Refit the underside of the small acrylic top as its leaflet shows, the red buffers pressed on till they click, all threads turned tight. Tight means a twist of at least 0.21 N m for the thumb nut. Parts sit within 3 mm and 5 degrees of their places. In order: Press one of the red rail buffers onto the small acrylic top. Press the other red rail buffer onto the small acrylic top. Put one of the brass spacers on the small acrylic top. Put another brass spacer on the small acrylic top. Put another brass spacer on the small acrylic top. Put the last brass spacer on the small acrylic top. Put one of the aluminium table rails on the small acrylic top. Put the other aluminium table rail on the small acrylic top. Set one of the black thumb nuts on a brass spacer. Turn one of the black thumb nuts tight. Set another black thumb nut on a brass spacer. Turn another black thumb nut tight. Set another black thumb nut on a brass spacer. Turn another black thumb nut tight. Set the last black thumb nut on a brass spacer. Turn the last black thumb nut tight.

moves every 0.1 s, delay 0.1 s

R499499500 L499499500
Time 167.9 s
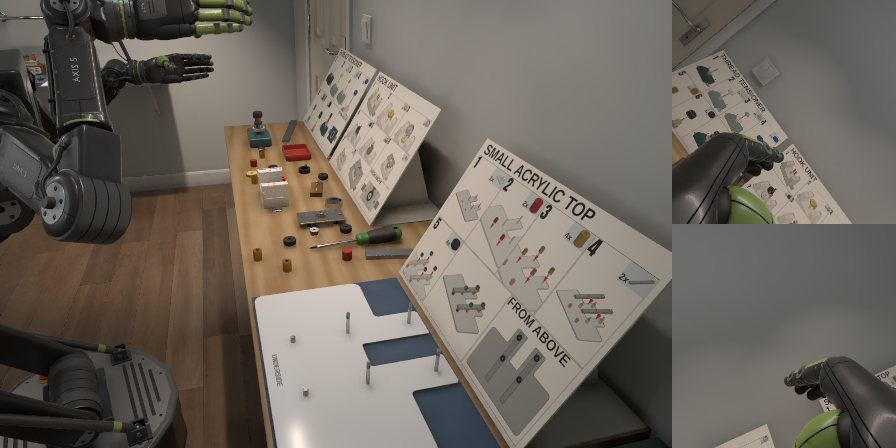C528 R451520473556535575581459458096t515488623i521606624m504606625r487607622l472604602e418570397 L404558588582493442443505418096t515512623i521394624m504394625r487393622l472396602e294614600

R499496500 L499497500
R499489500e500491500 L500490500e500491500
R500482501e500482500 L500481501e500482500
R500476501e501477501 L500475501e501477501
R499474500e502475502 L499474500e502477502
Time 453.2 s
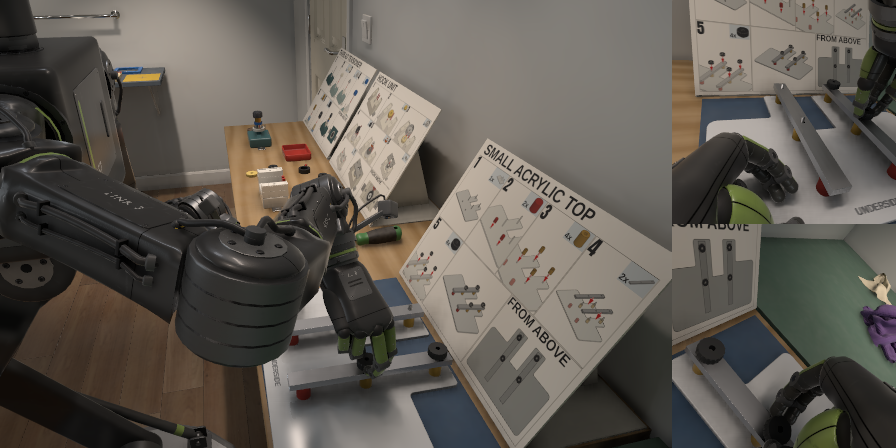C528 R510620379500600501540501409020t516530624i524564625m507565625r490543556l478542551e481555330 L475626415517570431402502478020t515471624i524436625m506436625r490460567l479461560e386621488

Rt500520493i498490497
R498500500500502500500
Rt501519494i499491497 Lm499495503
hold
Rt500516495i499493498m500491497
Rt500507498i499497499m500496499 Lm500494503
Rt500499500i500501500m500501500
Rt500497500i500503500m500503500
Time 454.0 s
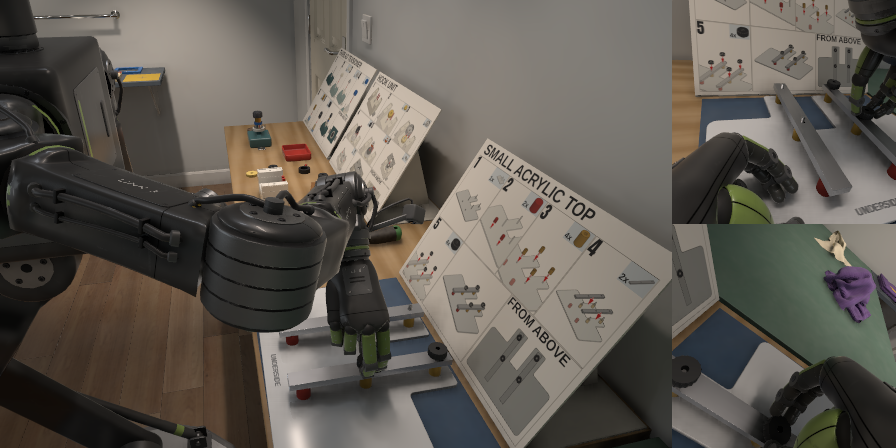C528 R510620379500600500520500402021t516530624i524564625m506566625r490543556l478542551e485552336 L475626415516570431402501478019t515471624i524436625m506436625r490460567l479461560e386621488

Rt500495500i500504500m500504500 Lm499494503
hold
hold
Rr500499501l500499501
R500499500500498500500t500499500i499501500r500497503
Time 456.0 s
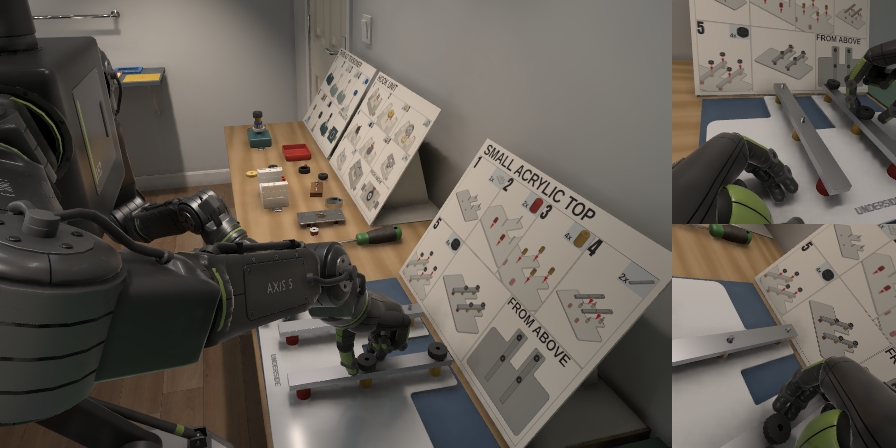C528 R509620379499600500566501575031t515524624i523570625m506570626r490540566l478539559e459539303 L475626415517570431402502478020t515471624i524436625m506435625r490460567l479461560e386621488

R501499501500475499500e502505501 Lm499496503
R501499501500474500500e502515500
R500500500500473500500
R500500501500473500500e506515504 Le499500500
R499499501500467500500
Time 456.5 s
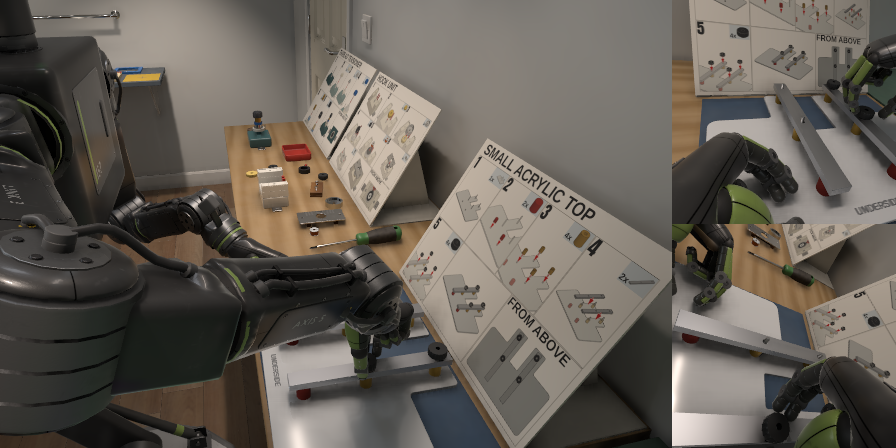C528 R510620378500600500523500597031t515524624i523570625m506570626r490540566l478539559e460541304 L475626415517570431402502478020t515471624i524436625m506436625r490460567l479461560e386621488

R499500500500457500500
R501499502500450499500
R501500502500448499500
R500500502499447500500
R500500501499446500500e531502540
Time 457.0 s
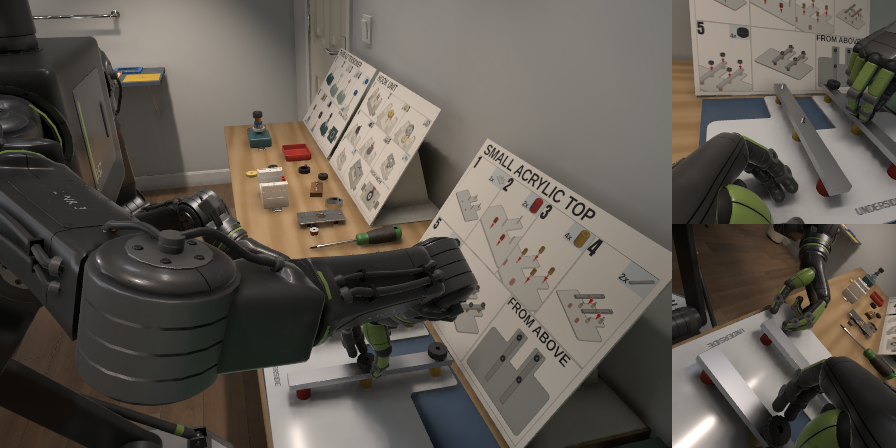C528 R510620378500600501442500581031t516524624i523570625m506570626r490540566l478539559e472548314 L475626415517570431402502478020t515471624i524436625m506436625r490460567l479461560e386621488

R500500501499458499500 Lm499495502
R500500500499480499500
hold
R500499500
hold
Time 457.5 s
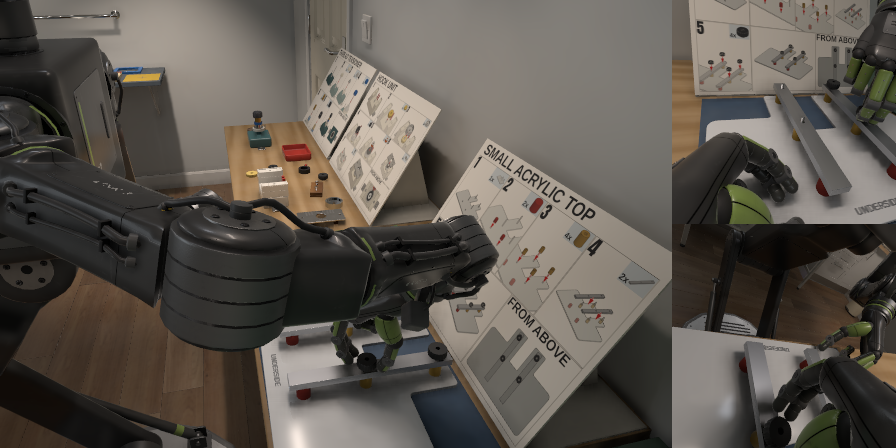C528 R510620378500600500410500545031t515524624i523570625m506570626r490540566l478539559e480549326 L475626415516570431402501478020t515471624i524436625m506436625r490460567l479461560e387622488

Rt500504500i500496500m500494499
hold
Rm500495500
Rt499503500i500496500m500501500
Rt499498500m500501500
Rt500499500i500499500m500499499
Rt501515496i499495498m500491497r500500499l500500499
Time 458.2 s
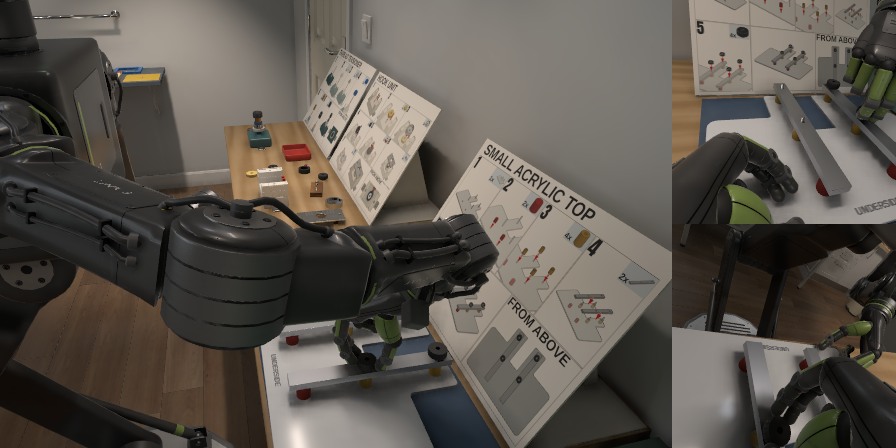C528 R510620378500600500411500545025t515526624i524565625m506567625r490540566l478539559e481549327 L475626415516570431402501478020t515471624i524436625m506435625r490460567l479461560e387622488

Rt503527491i498489496m500486495r500500497l501500497
R500500500500512500500t503527490i498488496m499486495
R499499500500533500500r500500497
R499499499500548500500t502526490i499488496m499486494r500500497l501500498e473497464
R499499499500553501500t502528489i499487496m500485494l500500498 Lm500495503
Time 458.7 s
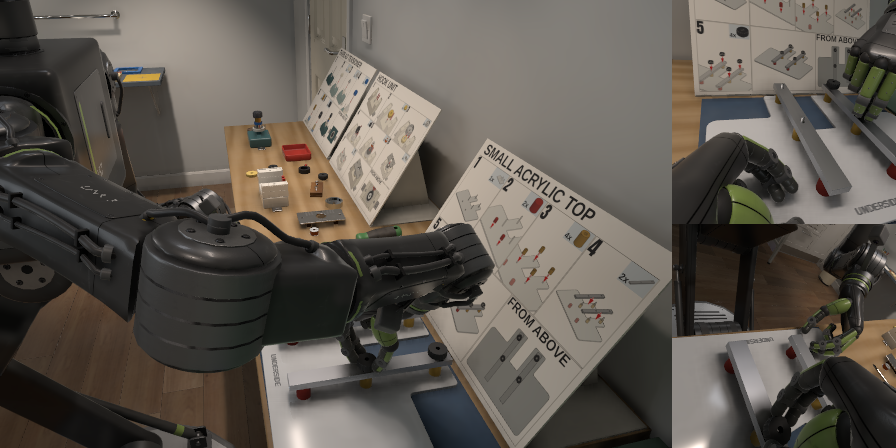C528 R510620378501600500430501571019t516530623i523564625m505565625r490540562l479539556e477549322 L475626415516570431402501478020t515471624i524436625m506436625r490460567l479461560e387622488

R499499500500554501500t502528488i498486495m500484493r500500497l500500498
R499499499500554500500t503527489r500500497l500500498e468492469
R499498499501548499500t502525490i498488496m500486494l500501498
R500498500501538499500t502523491r500501498l500501498e482489484
R500499500500532500500t502522492m500486494l500501498 Lm499496503
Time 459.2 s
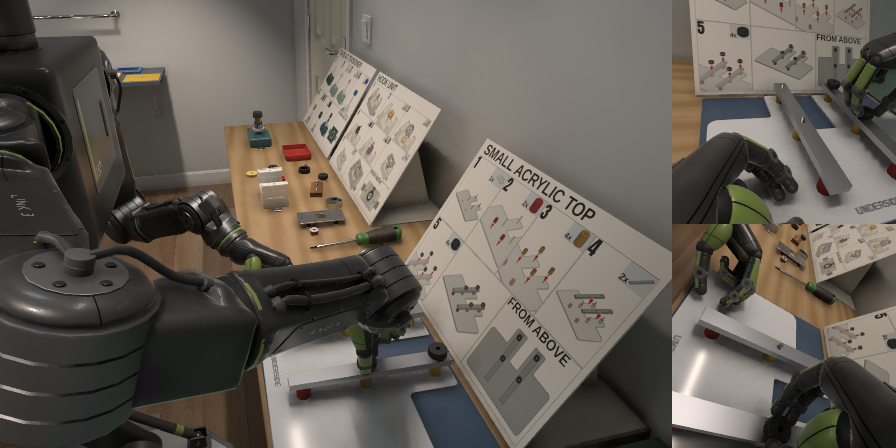C528 R509620379500600499516501599019t515531623i523565625m505565625r490540558l479540553e462546305 L475626415516570431402501478020t515471624i524436625m507435625r490460567l479461560e386621488

R500499500500529500500t502521493i498489497m500487495r500501499
R500499500500529500500r499501499l500501499
R500499500500529500500t501520493e492505495 Le499500501
R499499500500529500500r499501499
R499499499500530500500t501519494i499490497m500488495r500501499 Lm498495502
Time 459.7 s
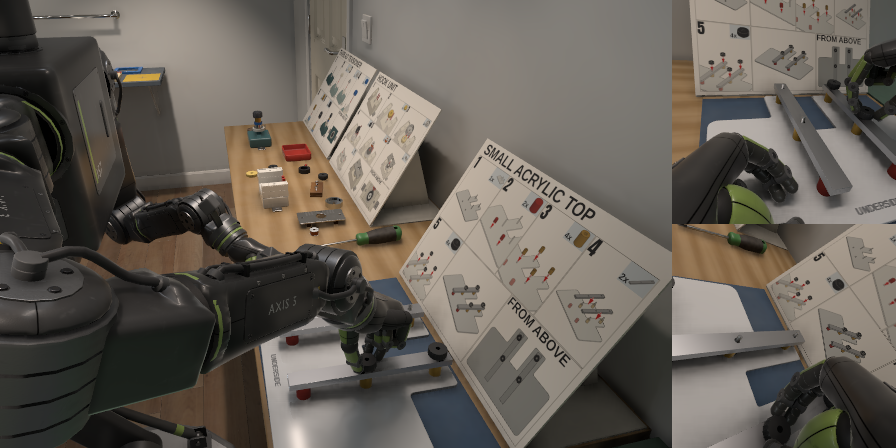C528 R509620379499600500566500575020t516531624i523565625m506565625r490541557l478541551e457544301 L475626415517570431402502478019t515471624i524436625m507436626r490460567l479461560e386621488

R500499500500534500500t501518494r500502499
R500499500499537500500
R500499500499541500500t500517494
R500499501500547500500m499488495e528508523
R500500501500552501500
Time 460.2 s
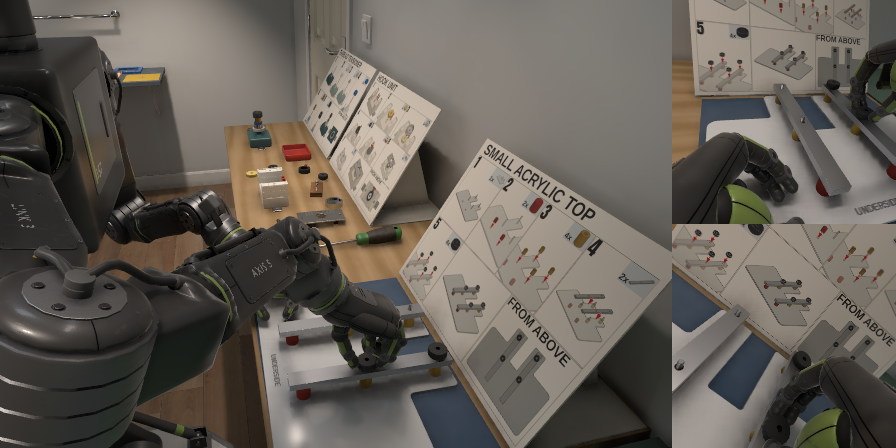C528 R509620379499600500599501516020t516530624i524565625m507565625r490543556l478542551e461548304 L475626415517570431402502478020t515471624i524436625m506435625r490460567l479461560e386621488

R500500501500553501500e537510539 Lm499495502
R500500501500554501500t500519494 Lm500495502
R500499501499553501500t501521493i498490497m500488495
R500500500499553501500e524511539
R499500500500553501500e521497535
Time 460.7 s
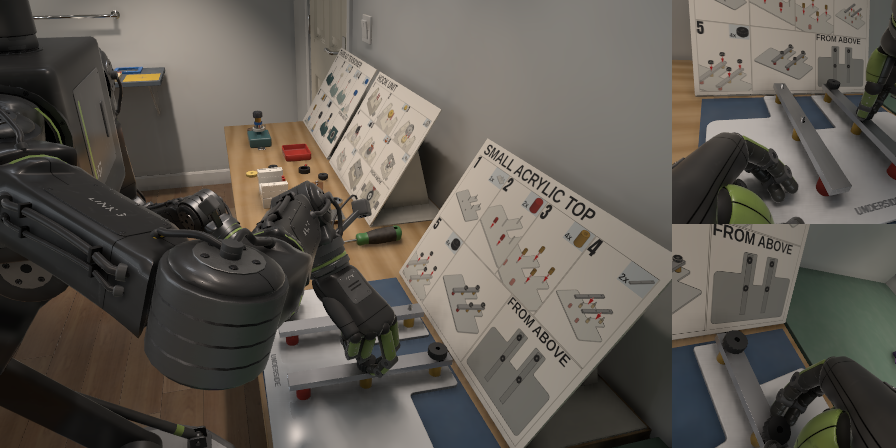C528 R510620379500600501566501425020t515530624i524564625m506565625r490543556l478542551e478555324 L475626415516570431402501478020t515471624i524436625m506435625r490460567l479461560e386621488

R499500501500545501500e517487528
R499500501499525501500
hold
hold
Rt501518494i499492497m499490496 Lm499495503
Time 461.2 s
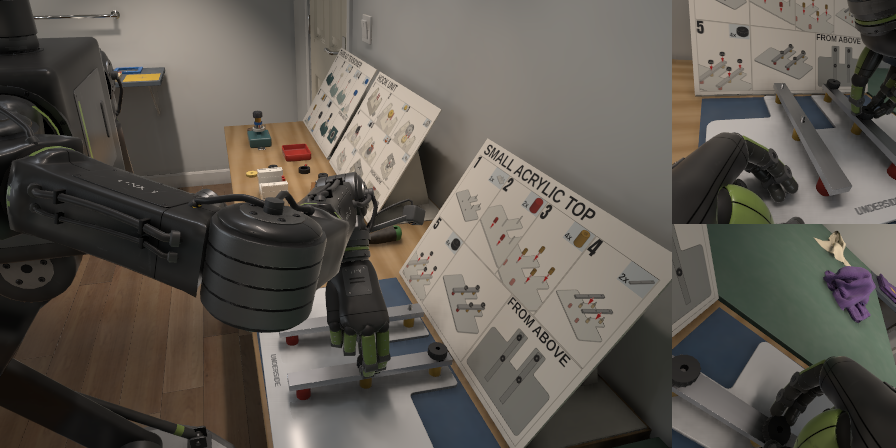C528 R510620379500600500519500402020t516530624i524564625m507565625r490543556l478542551e485552336 L475626415516570431402501478020t515471624i524436625m507436625r490460567l479461560e386621488

Rt500508498i499496499m500496499
Rt500499500i500501500m500501500
Rt500497500i500503500m500503500
Rt500496500i500504500m500504500
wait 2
Rt500498500r500499501l500500501
R500499500500498500500r500498503 Lm499496503
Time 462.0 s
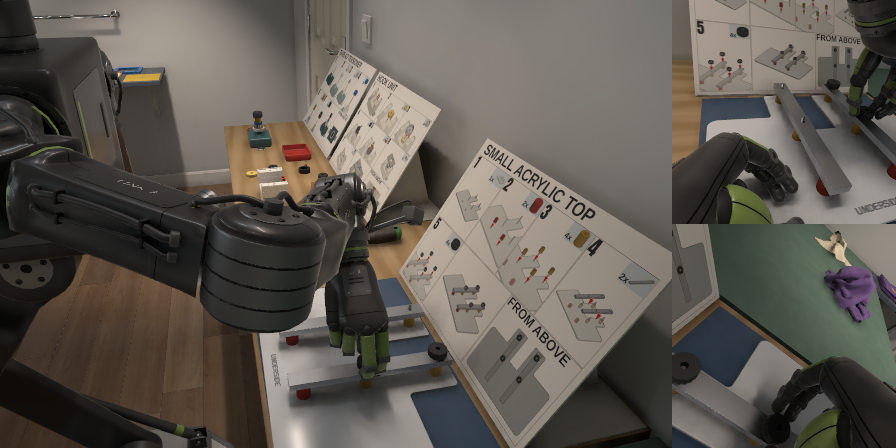C528 R510620379500600500520500402029t516525624i524569625m506569625r490543556l478542551e485553336 L475626415516570431402501478020t515471624i524436625m506435625r490460567l479461560e386621488

R501498500500483500500r500497505l501498505
R501498501500463499500t499499500i500501500m500501500r500498506l500499503e493488483
R500498501500452499500l501498505
R499498500500449499500l500499504
R499499500500449499500r500500502l501499504e477487463
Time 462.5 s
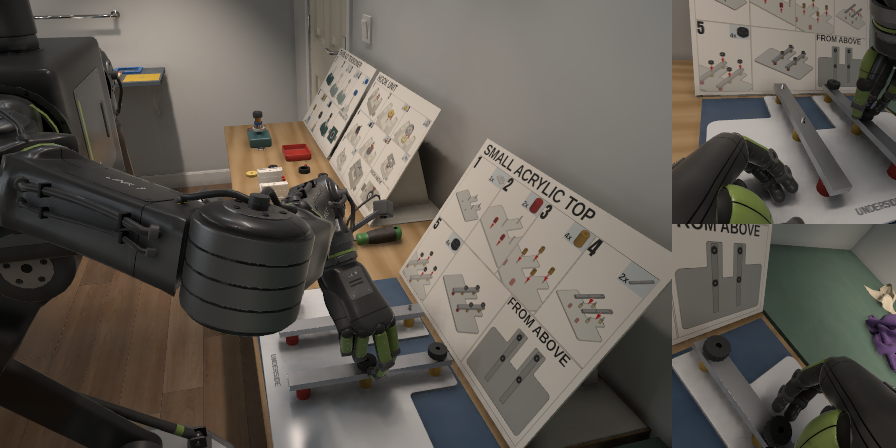C528 R510620380500600500562500422031t515524624i524570625m506570625r490540562l478540555e482549329 L475626415516570431402501478019t515471624i524436625m506436626r490460567l479461560e386621488

R499499500500449499500r500500502
R499498500500449499500r500500502
R499499499500449499500r500500502
R500499499500451499500e468493470 Lm499495502
R500499499500454500500
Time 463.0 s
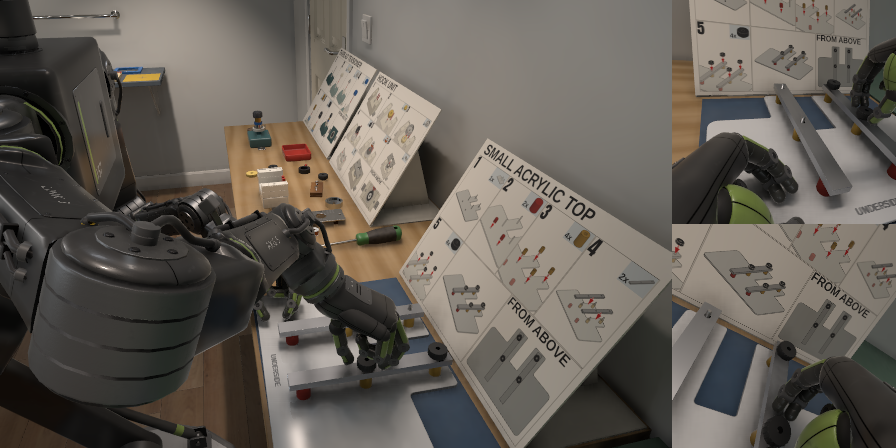C528 R509620380499600499600501507032t515524624i524570625m506570625r490540565l479539559e466544309 L475626415517570431402502478020t515471624i524436625m506436626r490460567l479461560e387621488

R500499500500460500500e484488488 Le499500500
R501499500501468500500
R502498500501473500500
R501499500500474500500
R501499500500475499500
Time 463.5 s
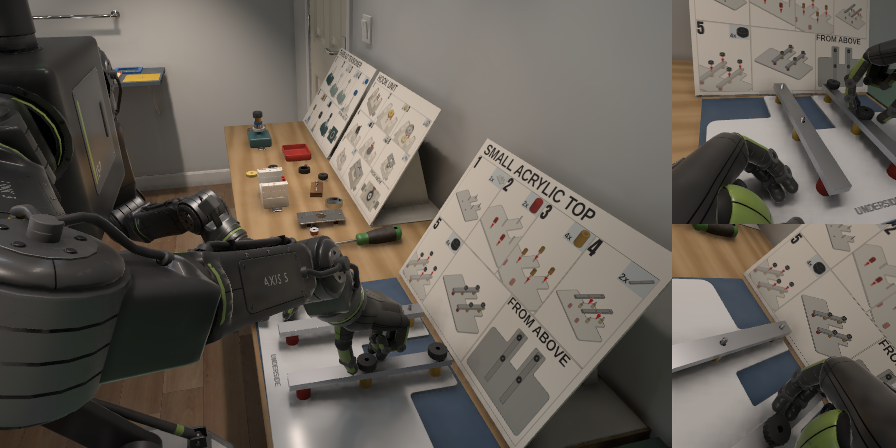C528 R509620379499600500572501570032t515524624i524570625m506570625r490540566l479539560e459539303 L475626415517570431402502478020t515471624i524436625m506435625r490460567l479461560e386621488

R501499500500476499500e503501503
R500500500500476500500e502510501 Le499501498
R500500500500475500500e503514501
R500499500500473500500e506516503
R500500501499465500500e511520508 Le500501500
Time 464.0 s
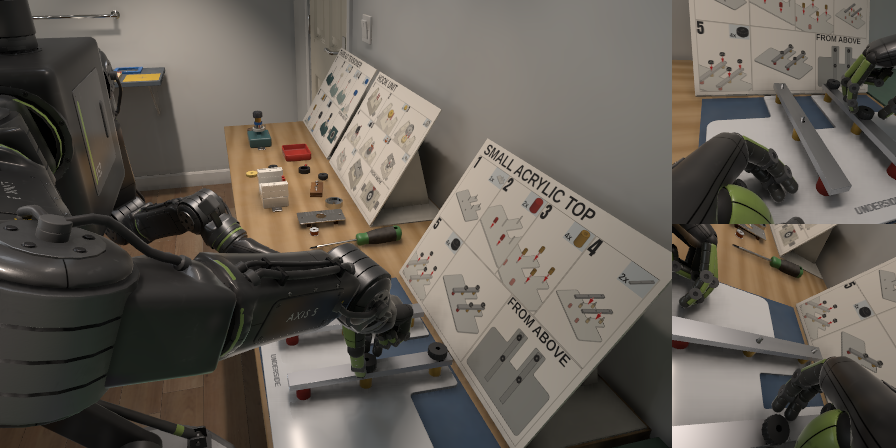C528 R509620378500600500533500594032t515524624i524570625m506570625r490540566l479539560e460540304 L475626415517570431402501478020t515471624i524436625m506435625r490460567l479461560e386621488

R500500501500458500500
R500500501500453500500
R500500501500450499500 Lm499496503
R500500501500449499500e530504533
R501500501500452500500 Lm499496503
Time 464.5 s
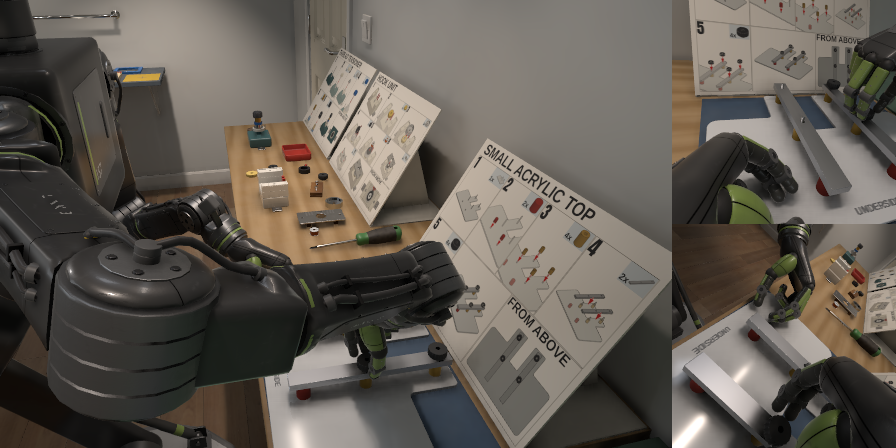C528 R509620378500600500456500590032t515524624i524570625m506570625r490540566l479539560e470548313 L475626415517570431402502478020t515471624i524436625m506435625r490460567l479461560e386621488

R501499501499470500500
R500500500499490500500
R499499499499498499500
R499499500
Rt500503500i500496500m500496500 Lm499495502
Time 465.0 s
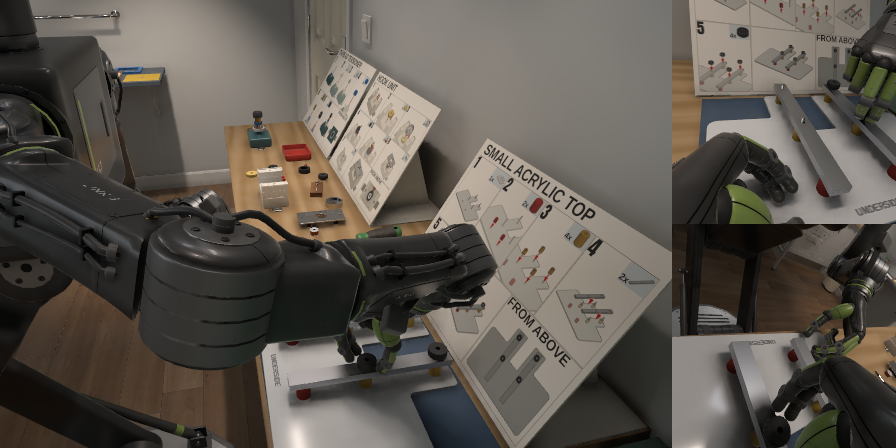C528 R510620378500600501420500560032t515524624i524570625m506570625r490540566l479539560e478549323 L475626415517570431402502478019t515471624i524436625m506436625r490460567l479461560e386621488

hold
Rm500496500
Rt500503500i500496500m500495500
Rm500501500
Rt500503501m500501500
Rt501505499m500496498
Rt502520494i498491497m499488496r500500498l500500498
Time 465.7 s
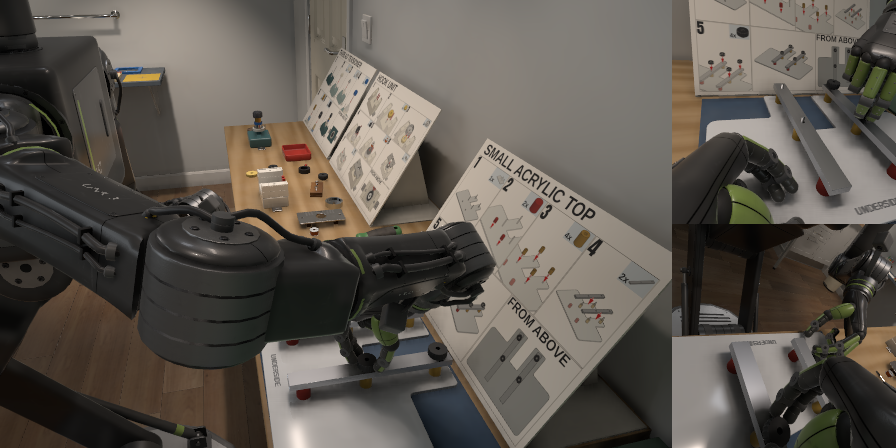C528 R510620378500600500420500560024t515528624i524565625m506568625r490540566l479539560e478549323 L475626415517570431402502478020t515471624i524436625m506436625r490460567l479461560e386621488

R500500500500504500500t502522492i498489496m499487495r500500497l501500497
R499500500500523500500
R499499500500543500500r500500497l501501497e478495471
R499499500500551500500t502522492i498488497m500488496r500500497
R500499500500552500500t503525491i498487496m500486495l500500498
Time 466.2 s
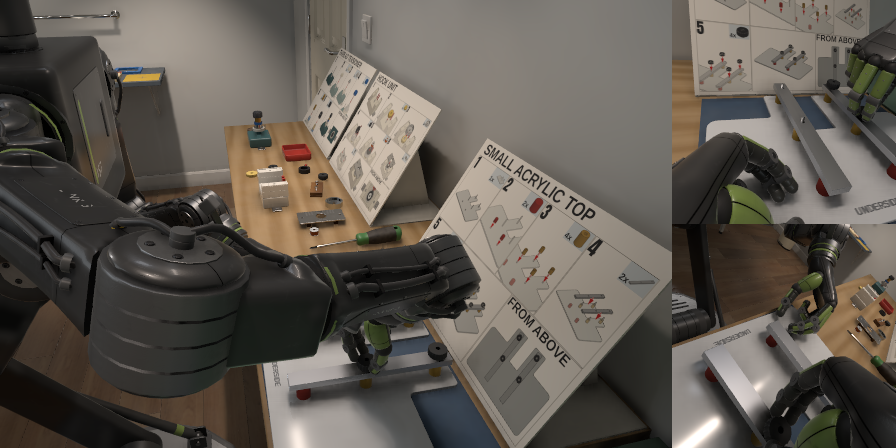C528 R509620378500600499453501588019t515531623i524564625m506566625r490540562l479540556e473548316 L475626415516570431402501478020t515471624i524436625m506436625r490460567l479461560e386621488

R500498500501548500500t503526489i498486495m500485494r500500497l500500498
R500499499501542500500t503524490m500485494l500500498e478490481
R501499499500538500500t503521492i498488496m500487495r500501497l500501498
R501499500500534500500t503519493l500501498
R500499500500530500500t503518494i497489497
